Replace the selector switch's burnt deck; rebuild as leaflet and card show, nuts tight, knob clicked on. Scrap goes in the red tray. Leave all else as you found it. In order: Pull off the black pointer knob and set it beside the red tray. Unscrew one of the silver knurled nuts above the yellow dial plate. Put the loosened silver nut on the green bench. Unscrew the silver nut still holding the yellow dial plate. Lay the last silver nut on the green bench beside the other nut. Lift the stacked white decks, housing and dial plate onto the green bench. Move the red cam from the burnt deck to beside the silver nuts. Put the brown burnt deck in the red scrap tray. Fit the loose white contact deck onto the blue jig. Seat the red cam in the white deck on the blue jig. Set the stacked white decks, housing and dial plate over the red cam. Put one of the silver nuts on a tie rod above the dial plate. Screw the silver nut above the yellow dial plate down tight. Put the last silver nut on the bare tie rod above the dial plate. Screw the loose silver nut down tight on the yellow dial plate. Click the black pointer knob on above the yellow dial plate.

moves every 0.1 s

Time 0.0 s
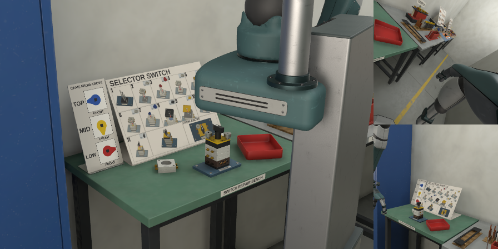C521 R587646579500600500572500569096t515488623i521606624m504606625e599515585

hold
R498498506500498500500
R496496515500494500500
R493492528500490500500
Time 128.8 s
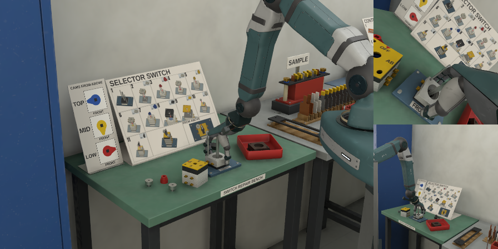C521 R524680648500600499438501579070t515504624i524589626m507589625e560542609

hold
R500490500
R498479498500499500500t500506500i500495500m500494500
R490471493500497500500t500512500i500489500m500488500
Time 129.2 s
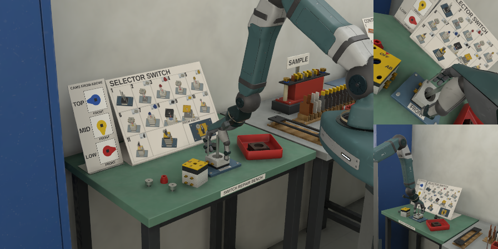C521 R523674648500600499437501578064t515507624i524586626m506586625e561539607

R480469486500494500500t500511500i500489500m500488500
R468474479500491500500t500511500i500489500m500488500
R459481473500489500500t500510500i500489500m500495500
R454486470500489500500t500508500i500494500m500495500
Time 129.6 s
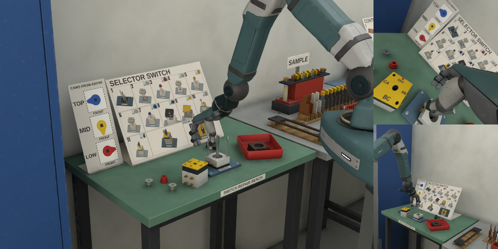C521 R509664639500600500427500569036t515521625i524572626m506573626e560531597

R453487469500489500500t500503500i500496500m500496500
R453488469500489501500i500498500m500498500
R454491469500489501500t500505499i500496499m500497499
R457504471500490500500t500501500i500499500m500499500
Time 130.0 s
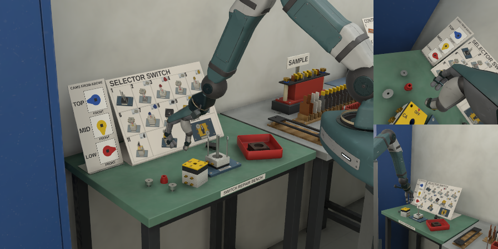C521 R489660627500600500417500556029t515525624i524568625m506570625e553531589

R461519474500492500500
R474534482500495501500
R487541491500498501500
R496536496
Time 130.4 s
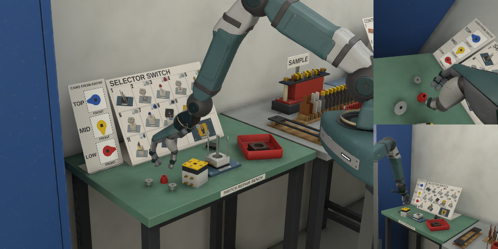C521 R480674621500600500414500551030t515524625i524569626m506570625e543542588

R500525499
R501512499
hold
R500500500
hold
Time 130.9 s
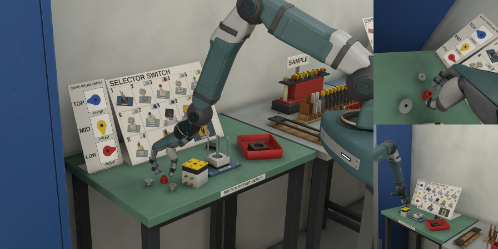C521 R480679620500600500414500551030t515524625i524569626m506570625e540547590

R500501500
R500507500
R500512500
R500510500
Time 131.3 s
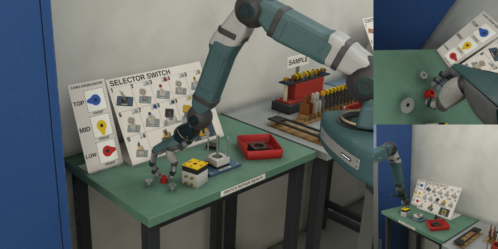C521 R480682620500600500414500551030t515524625i524569626m506570625e539549590

hold
hold
hold
Rt500512500i500488500m500488500
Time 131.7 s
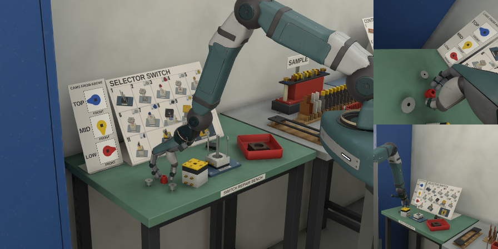C521 R480683620500600500414500551029t515525625i524568626m506569626e539550590

Rt500504499i500497499m500498499
Rt500504499i500495499m500496499
Rt500504500i500495500m500495500
Rt500502500i500496500m500496500
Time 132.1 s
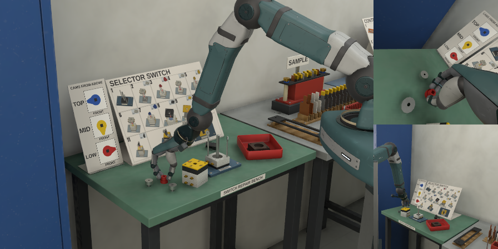C521 R480683620500600500414500551014t515532624i524560626m507561626e539550590

Rt500503500i500496500m500495500
Rm500499499
Rt500507498i499497499m500497499
Rt501508497m500497498
